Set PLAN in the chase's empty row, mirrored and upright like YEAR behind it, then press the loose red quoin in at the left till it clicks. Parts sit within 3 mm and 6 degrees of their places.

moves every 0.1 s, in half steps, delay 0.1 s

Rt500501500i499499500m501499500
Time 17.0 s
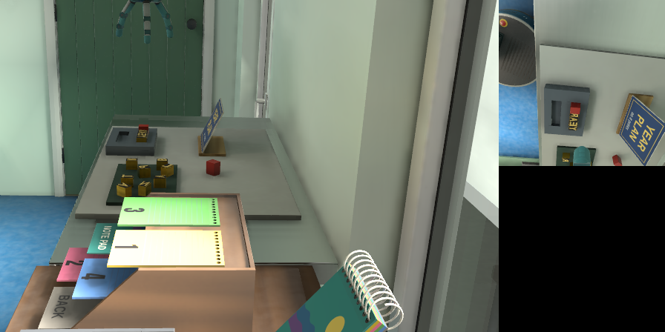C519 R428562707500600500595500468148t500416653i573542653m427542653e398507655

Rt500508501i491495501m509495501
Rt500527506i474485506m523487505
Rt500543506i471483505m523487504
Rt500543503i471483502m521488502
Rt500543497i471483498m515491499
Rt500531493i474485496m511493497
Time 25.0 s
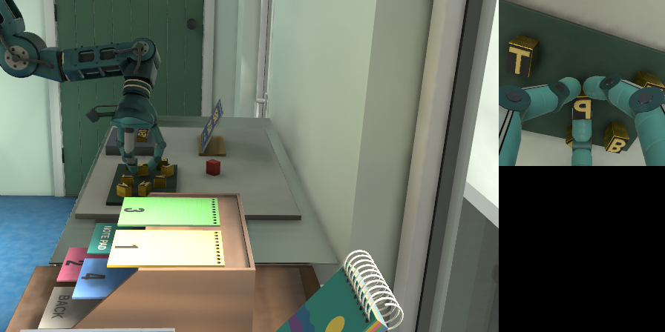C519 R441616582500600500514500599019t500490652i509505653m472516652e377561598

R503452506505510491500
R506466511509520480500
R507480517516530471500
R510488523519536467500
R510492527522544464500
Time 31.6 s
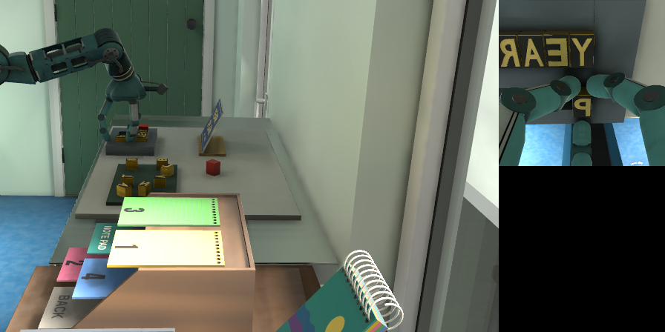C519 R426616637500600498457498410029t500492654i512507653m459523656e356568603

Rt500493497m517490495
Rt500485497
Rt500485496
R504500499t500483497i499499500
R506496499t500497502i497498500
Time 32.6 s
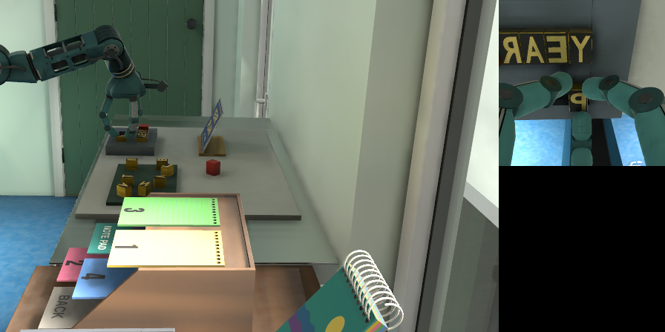C519 R426614637500600497457498410019t500483654i506504651m475515652e356568603

R500494500i505503502
R498476500
R505464491t500501500
R522464464500502502500t500501500i502501501
R542470434499504504500t500502499
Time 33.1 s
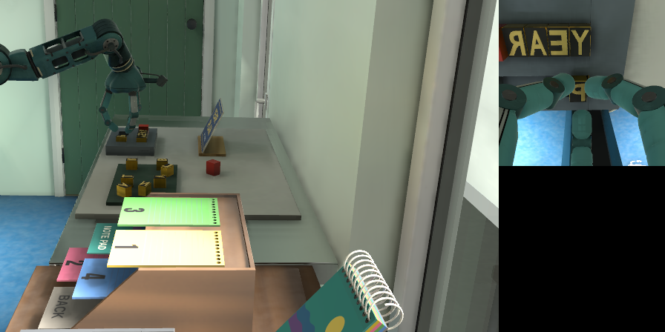C519 R426609635500600497457498410021t500484654i511506652m476514651e359568603

R558476407499504504500
R567484390500504502500
R571490379500506500500
R571494377500504500500
R566500380502504500500
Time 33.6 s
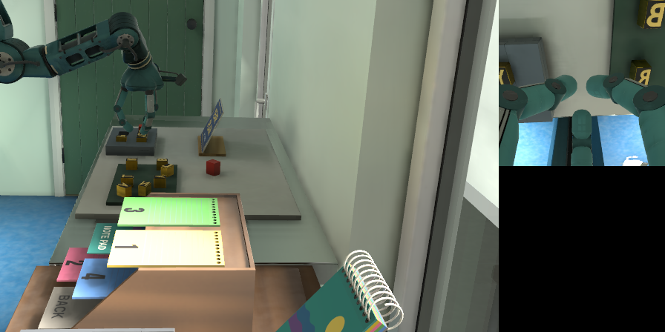C519 R443604608498600498453497412020t500486653i512507653m476514651e374562595

R559506389502504498500
R548516407501502496500
R536526433501502496500
R517540467
R505540491
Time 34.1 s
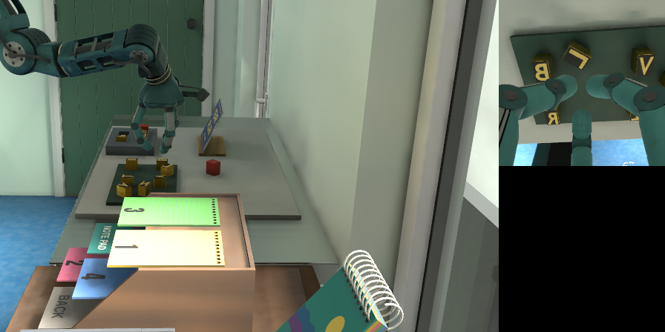C519 R456608584500600501451500413020t500486653i512507653m476514651e384556585

R498524502
hold
hold
hold
Rt500481500m516491498
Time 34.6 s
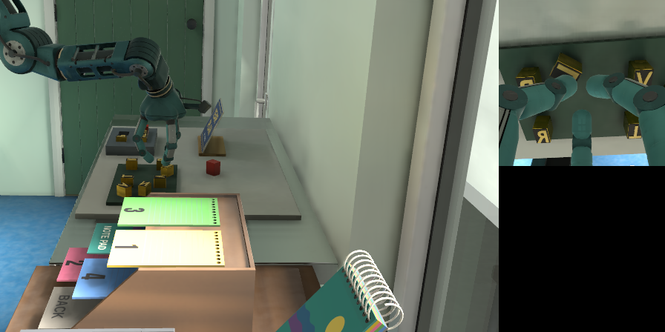C519 R456613584500600500451500413020t500486653i512507653m476514651e383556586

Rt500478500m514492500
Rt500477500m510494501
Rt500487499
hold
hold
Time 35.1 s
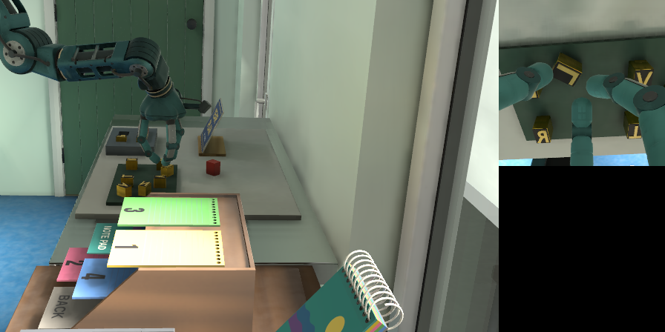C519 R456613584500600500451500413028t500461653i512507653m488507652e383557586

hold
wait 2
R500506500500498500500
R500516502500498498500
R500522502
R500524500
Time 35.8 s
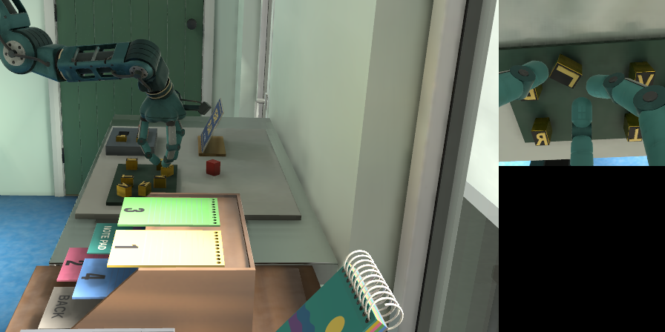C519 R456614584500600500452500412029t500460652i512507653m488507652e383557586

R500518500
R500512500
R500506500
hold
hold
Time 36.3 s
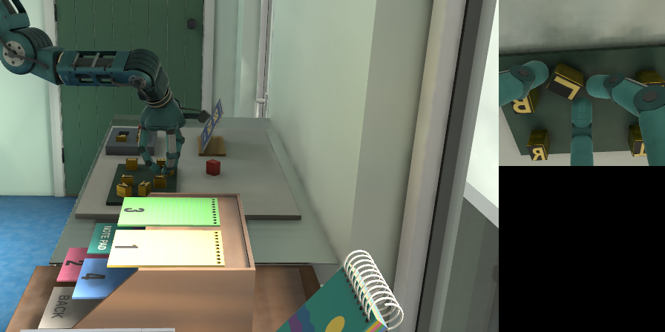C519 R456618584501600500452500412029t500460652i512507653m488507652e383557586

Rt500509500i497498500m503498500
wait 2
Rt500507500m502499500
Rt500509499i497498498m503498499
Rt500511499i496498498m504498499
Rt500513497i495497497m505497498
Rt500513496i494497496m506496497
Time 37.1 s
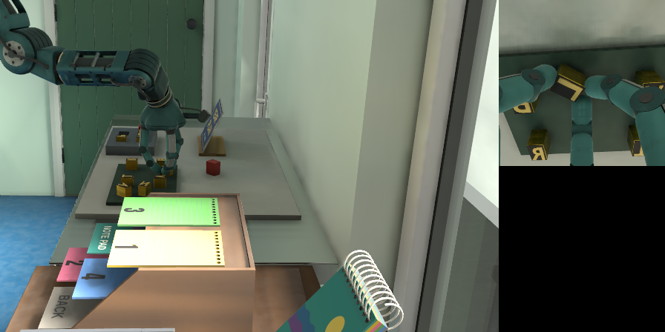C519 R456618584501600500452500412020t500468654i510506653m490506653e383557586

Rt500514494i493496496m507496496
Rt500514493i492495495m508495495
hold
hold
R500492500
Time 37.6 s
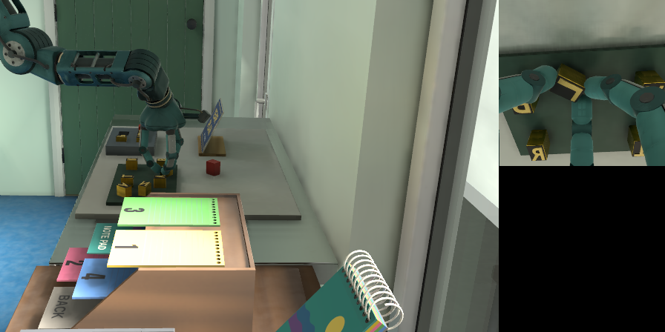C519 R456618584501600500452500412019t500468652i510506652m491505653e383557586

R500480500
R500462500
R500450502498496500500
R501450506493484495500
R500460514488468490500
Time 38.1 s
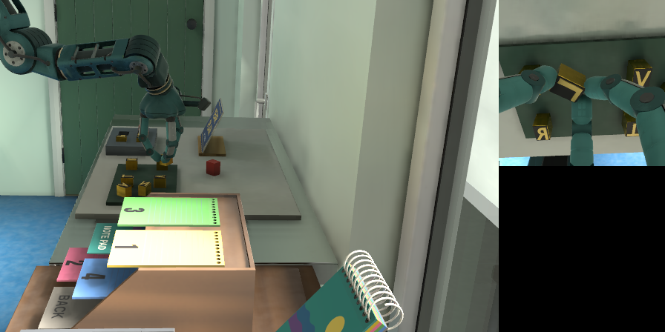C519 R456609585502600498456499410019t500468652i510506652m491505653e383557586

R499474520482452487500
R498482527477442485500
R499488531475434482500
R499492533472428480500
R498498535472422478500
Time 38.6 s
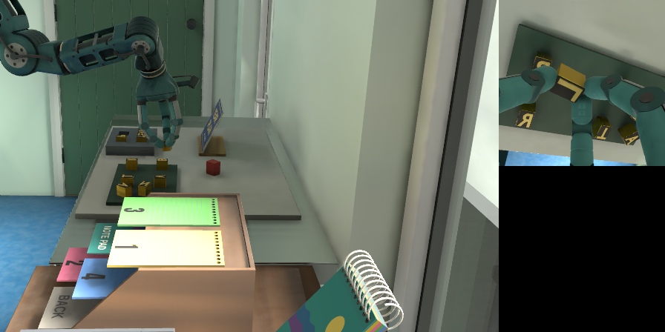C519 R456604591523596483508481402019t500468652i510506652m491505653e380559592

R496500537470418479500
R494502537470416479500
R494502539470414477500
R492504540470412477500
R488504540468412479500
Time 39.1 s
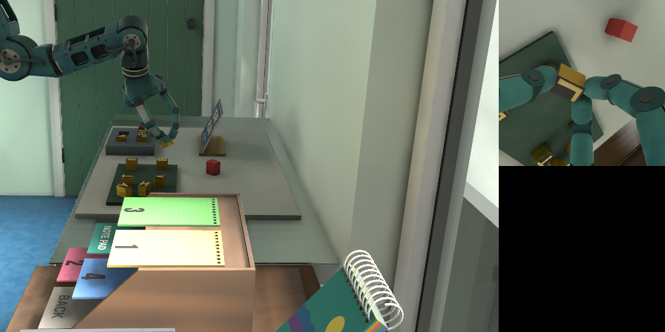C519 R456604600552585487561453436019t500468652i510505652m491505653e373563597

R484502541467410481500
R482500539467410483500
R478500540467408487500
R476498538466406491500
R472498539465406494500
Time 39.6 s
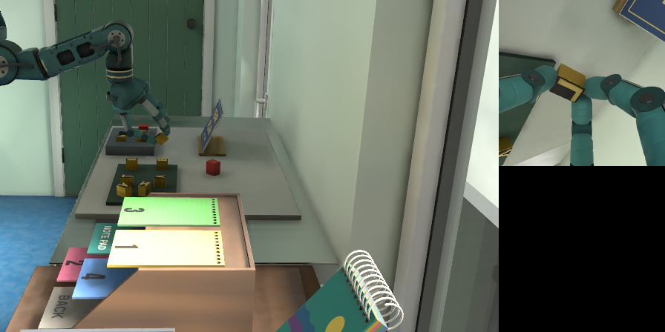C519 R451605612564575514574434514019t500468652i509505652m491505653e364566600

R470496539465406496500
R466496540465406500500
R464492538466406502500
R464492538466408502500
R464492538465408500500
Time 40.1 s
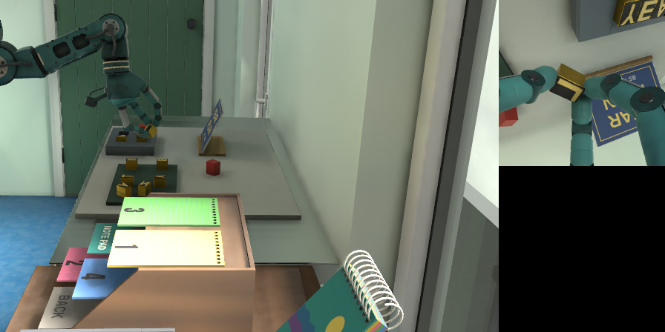C519 R441603624539584538521452585019t500468652i510505652m491505653e361567603

R461492537465406500500
R461490537467408499500
R461492537469408499500
R463494534471408497500
R465494532471410495500
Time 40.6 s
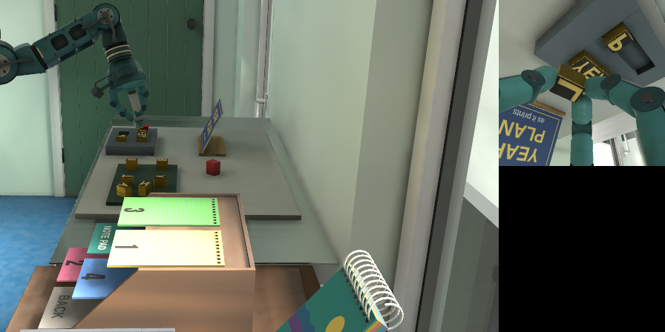C519 R430602633509595531445479580019t500468652i510505652m491505653e359567606

R465496532473412494500
R465500532475416494500
R466504530477418494500
R470506527479426493500
R475512522481434493500
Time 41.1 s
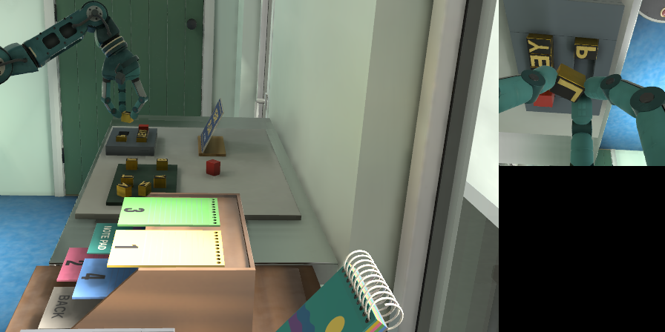C519 R422602640498599512404495528019t500468652i510505652m491505653e354568607

R481518517485444492500
R484524513489456494500
R491530508493476497500
R496536503
R500532500
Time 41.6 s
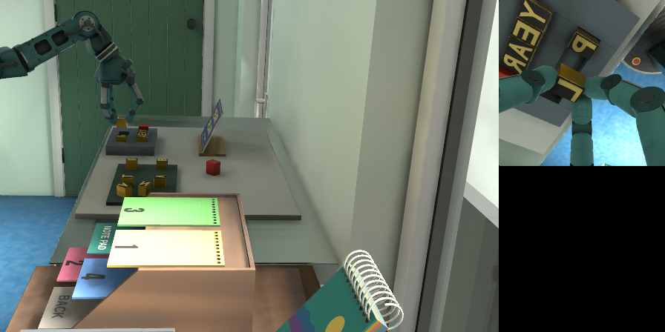C519 R418609644501600500401501490019t500468652i510505652m491505653e349569605

R500522500
R500510500
hold
hold
hold
R500502498501500494500
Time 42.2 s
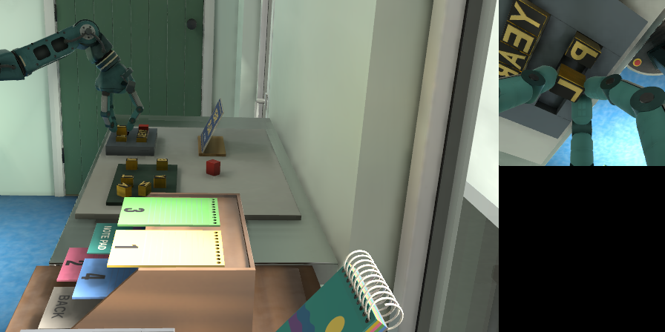C519 R418612644501600500401501490019t500468652i510505652m491505653e348569604

R498506498503500483500
R493508497502498477500
R493506497502498477500
R496506499503500483500
R498508500
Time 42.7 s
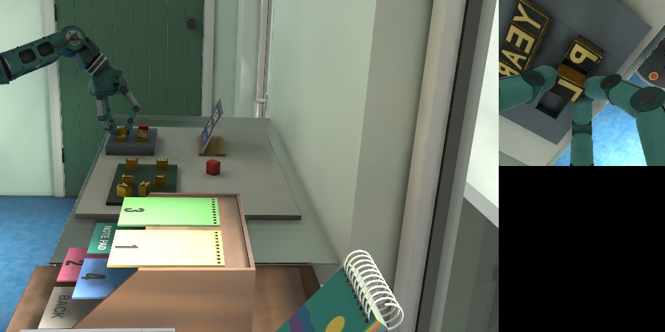C519 R418614643517598502402517490019t500468652i510505652m491505653e340570599

R498508500500500498500
R498504500
R498502500499500504500
R502502500499500516500
R506502497498500523500
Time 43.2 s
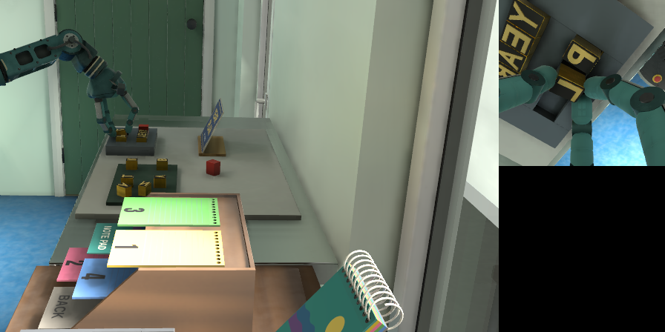C519 R417615643513599502401513490019t500468652i509505652m491505652e341570600

R507504495498500523500
R505506495499500518500
R505504493500500512500
R503500491499500504500
R500500490
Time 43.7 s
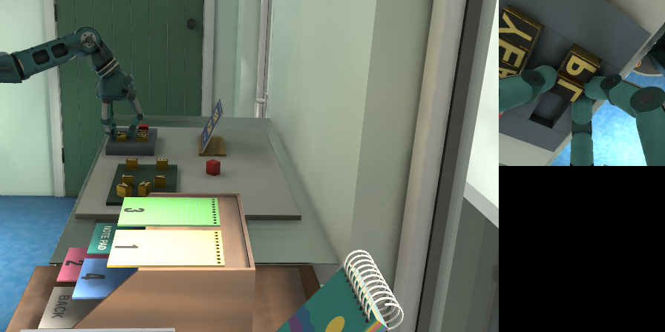C519 R419617642499600501401499489019t500468652i509505652m491505652e347570603

R501500492
hold
hold
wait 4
Rt500491500i503502500m494503500
Rt500486500i504502500m491505500
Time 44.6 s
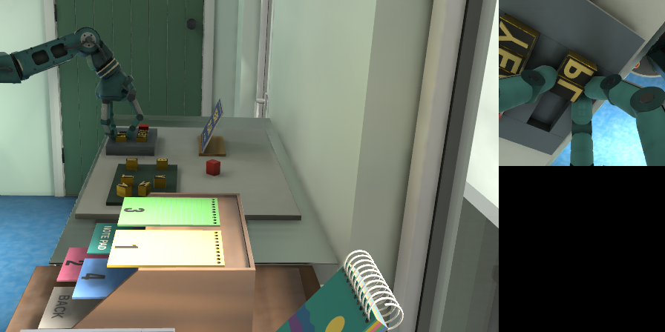C519 R419617641500600500401500490019t500468652i509505652m491505652e347570603

Rt500482499i506503500m489506499
Rt500491500i505503500m495503500
Rt500503500i501500500m502499500
Rt500511501i498499500m505497501
R502500500t500517500i497498500
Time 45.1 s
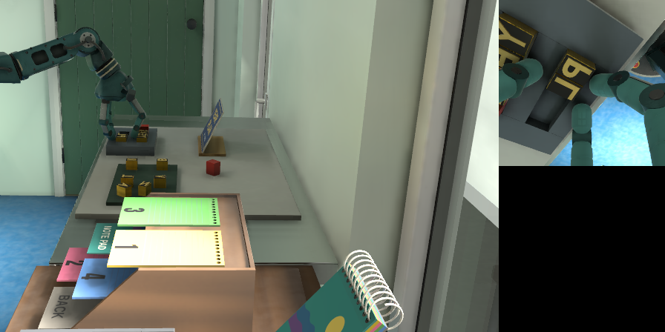C519 R418617641500600500401500489038t500455651i515508652m483510652e347570603

Rt500505500m503498500
Rt500497500
Rt500489500
Rt500492500
Rt500497500
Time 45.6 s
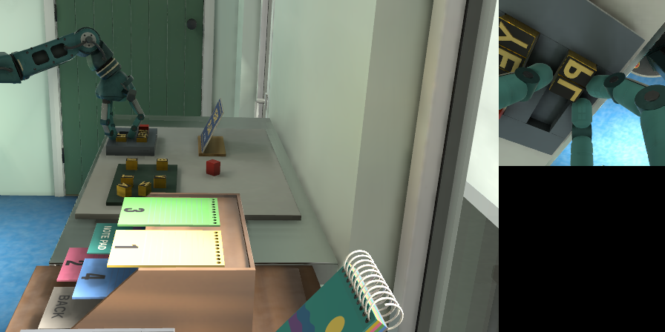C519 R419617641500600500401500490029t500460652i512507652m487507652e347570603

hold
R500492500t500502500
R498482500
R498470500
R499460496
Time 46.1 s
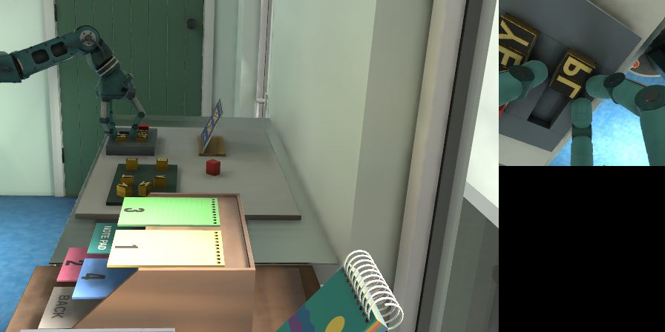C519 R418614640500600500401500489029t500459652i512507652m488507652e347570603

R506458477500506502500
R513464453498514502500
R519472430498520502500
R525476415498524502500
R528482398498528502500
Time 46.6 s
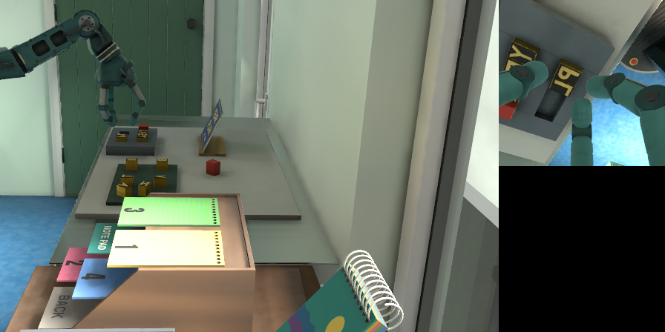C519 R421605629498600500400498500029t500459652i512507652m488507652e349569602

R528486388496530503500
R529488380496532501500
R528490376498534500500
R528494372498536500500
R528498372498534498500
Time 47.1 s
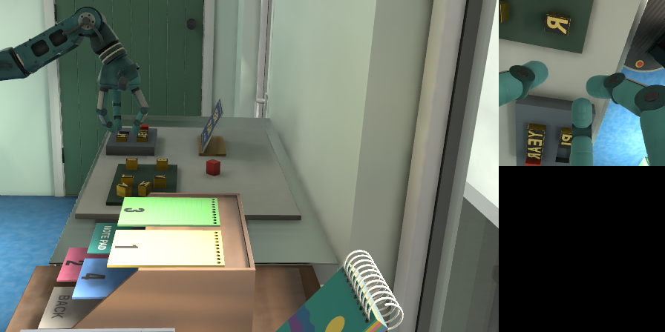C519 R428601598497600500405497530029t500459652i512507652m488507652e354569598

R526502376498532498500
R523508383498530498500
R519512394497526496500
R517516404497524496500
R514524423499520496500
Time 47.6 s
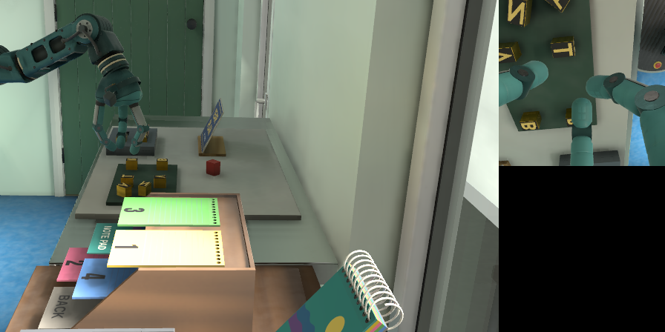C519 R434603567498600500416498554029t500459652i512507652m488507652e361567591

R510530440500514498500
R505540467
R502544489498502498500
R500530502
hold
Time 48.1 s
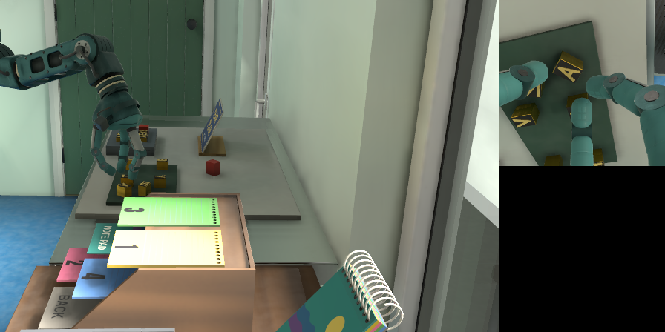C519 R436612556499600501421499562029t500459652i512507652m488507652e361567589

hold
R500500500
R500502500
R498508500
R498514502500498500500
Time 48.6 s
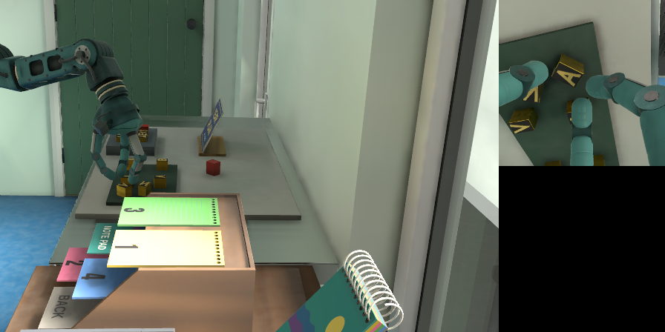C519 R436613557500600500421500562029t500459652i512507652m488507652e361567589

R498520502
R500522500
R500520500
R500514500
R500506500
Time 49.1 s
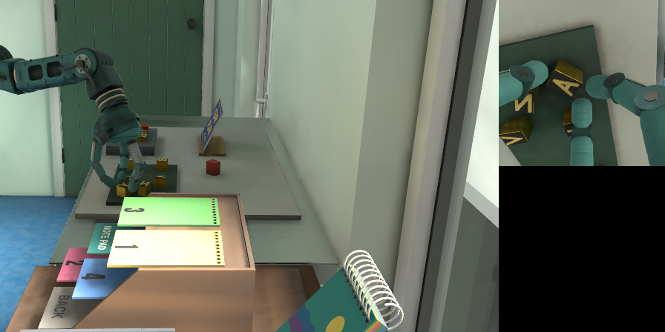C519 R436618557500600500421500561029t500459652i512507652m488507652e360567590

hold
hold
Rt500510500i497498500m504498500
hold
hold
Rt500507500i498499500
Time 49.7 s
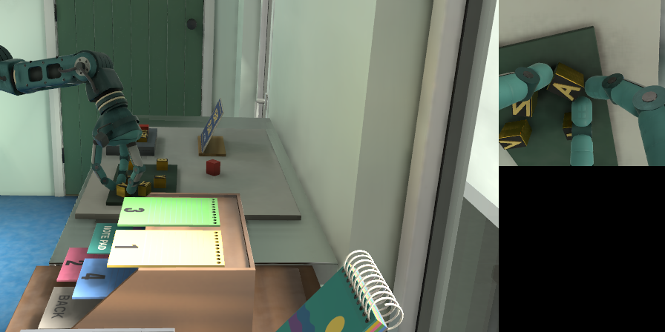C519 R436618557500600500421500561022t500466653i510506652m490506653e360567590

Rt500509499i497498500m503498499
Rt500511499i496498500m505497499
Rt500512498i495497499m506496498
Rt500513496i494496498m507496497
Rt500514494i493496496m508495495
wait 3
R500492500
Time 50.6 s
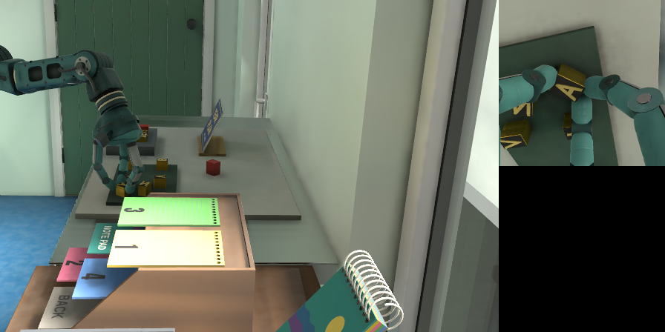C519 R436618557500600500421500561019t500468653i509505653m491505653e360567590

R500480500
R500462500
R501450504
R498448525498494500500
R492456552498488502500
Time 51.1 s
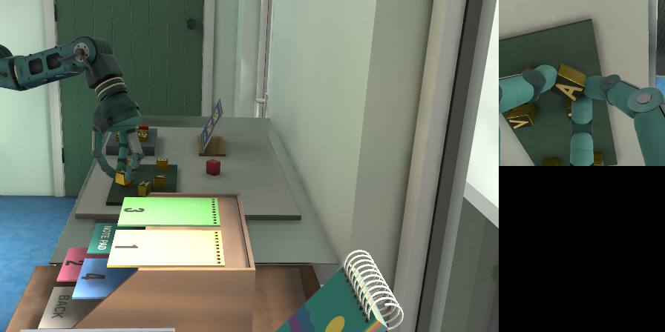C519 R436609559500600500420500560019t500468653i509505653m491505653e361567590

R487466579499484504500
R486472598499480504500
R482478612501476504500
R480484625501472504500
R477490631501470504500
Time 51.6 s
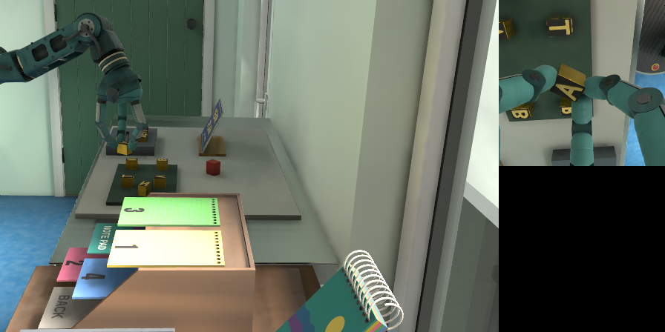C519 R432602586497600498410498543019t500468653i509505653m491505653e356568597

R474492636502468502500
R472496640502466502500
R470500641502466500500
R471504634504468499500
R470506628504470499500
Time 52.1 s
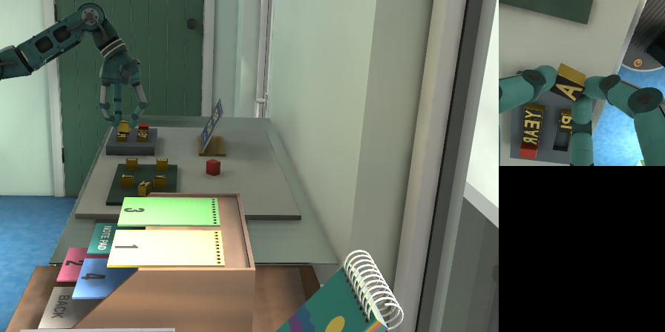C519 R425601618497600497401498517019t500468653i509505653m491505653e352569602

R472510616504472497500
R476514603504474497500
R479520584504480497500
R484526565504484497500
R490534536
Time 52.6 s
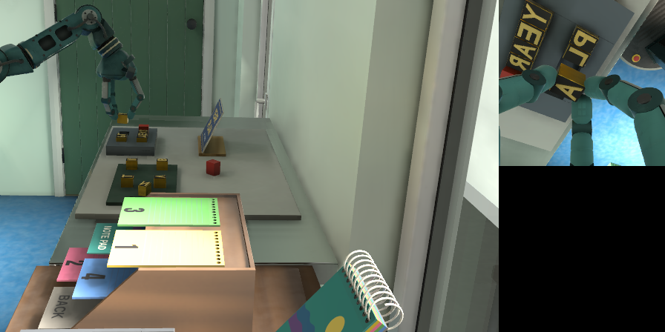C519 R418605646500600498400500494019t500468653i509505653m491505653e352569607

R498536511
R500532498
R502522498
R500510500
hold
